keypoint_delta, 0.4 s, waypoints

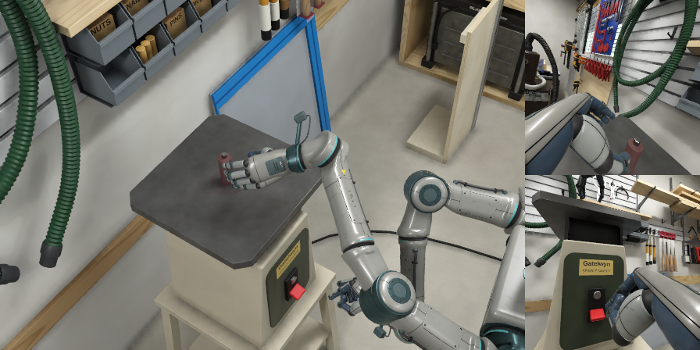R 84 1596 968, -82 55 18, -20 -56 81, 0, tips 22 45 80, 18 50 119, 6 36 87, -9 31 78, -20 32 71. L -129 1192 1097, -62 54 57, 75 17 64, 62, tips 15 -9 122, 21 -85 123, 4 -86 123, -12 -86 120, -28 -88 105. Camera 2379, -5 75 66, 100 6 0

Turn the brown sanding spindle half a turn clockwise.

R500500500t500501501i500500500m500500500r500500500l501500501 L488533524481491492503497503t500495500i500507500m500507500r500508500l500507502
